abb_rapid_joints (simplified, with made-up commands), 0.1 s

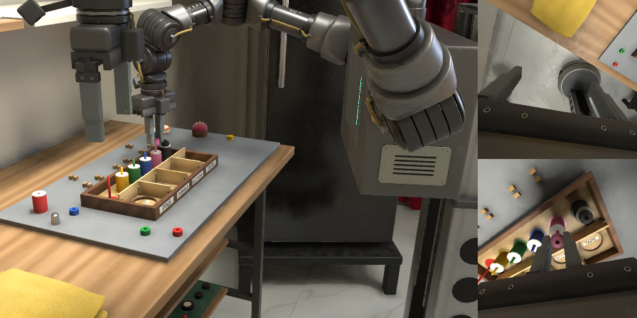R joints 109 23 -118 82 -72 20 4, 600 -234 103, 0 0 -100, -58 -82 0, 19. L joints -29 147 36 88 -82 47 125, 499 405 352, 0 0 -100, 0 -100 0, 110. Torso joints 635. Camera 284 1044 549, 7 -93 -36, -100 -8 2
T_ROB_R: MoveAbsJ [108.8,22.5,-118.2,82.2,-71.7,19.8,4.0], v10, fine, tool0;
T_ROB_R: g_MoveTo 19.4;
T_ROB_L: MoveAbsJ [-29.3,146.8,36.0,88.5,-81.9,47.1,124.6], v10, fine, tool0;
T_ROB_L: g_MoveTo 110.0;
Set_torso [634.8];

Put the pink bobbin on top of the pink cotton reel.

T_ROB_R: MoveAbsJ [108.2,22.5,-118.4,81.9,-71.3,19.4,3.8], v30, fine, tool0;
T_ROB_R: g_MoveTo 0.0;
